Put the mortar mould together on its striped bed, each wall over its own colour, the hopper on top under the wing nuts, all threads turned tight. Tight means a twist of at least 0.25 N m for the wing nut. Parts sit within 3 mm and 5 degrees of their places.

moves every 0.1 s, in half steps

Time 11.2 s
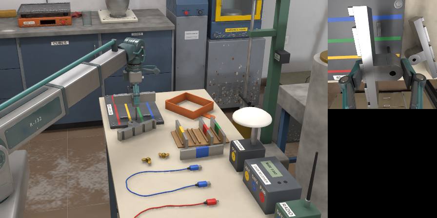C525 R468670645500600500520500402064e457615623

hold
hold
hold
hold
R501502497506500501500
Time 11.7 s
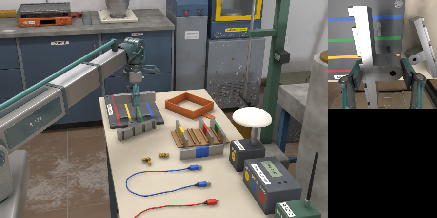C525 R468670645500600500520500402064e457615622

R499512496509500503500
R500520493
R500520493
R499518496
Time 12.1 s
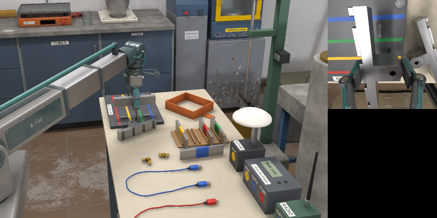C525 R468674644498600504520504402064e457618620

R499514498
R499508498
hold
R499494498
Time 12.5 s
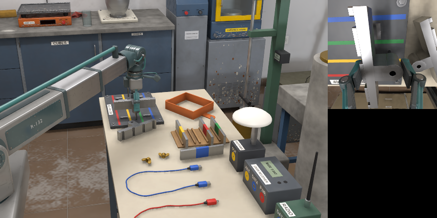C525 R468677644498600504520504402064e457621620

hold
hold
R499512498497500499500
R499532498496500498500
R500548500494500499500
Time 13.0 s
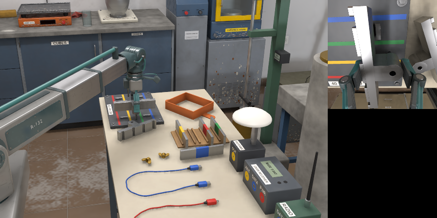C525 R468679644499600503520503402064e457623621

R500554500496500498512
R499538498
hold
hold
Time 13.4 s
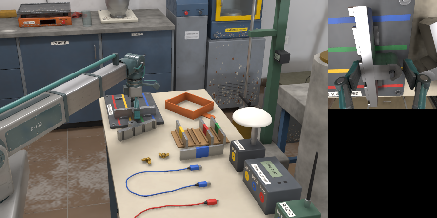C525 R468686644500600501520501402076e457629622

hold
hold
R500500500
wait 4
R501500502
hold
hold
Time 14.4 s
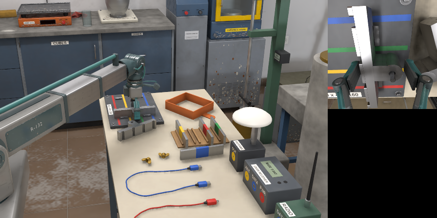C525 R468687644500600501520501402076e457630622

R500468500
R499434496500496500500
R500404468500482500500
R499402435500464500504
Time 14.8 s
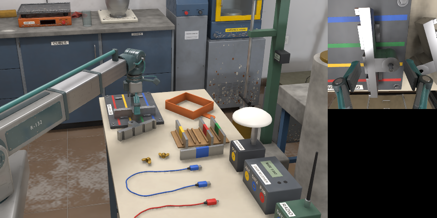C525 R468679644500600501523501403076e457623621

R499446393500444500500
R501498371499432498500
R501540385499438498500
R499556418499454498500
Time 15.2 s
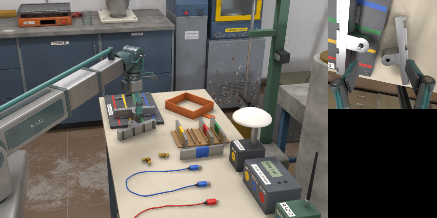C525 R468674626500600501552501415080e455619604

R499544457
R499526481
hold
hold
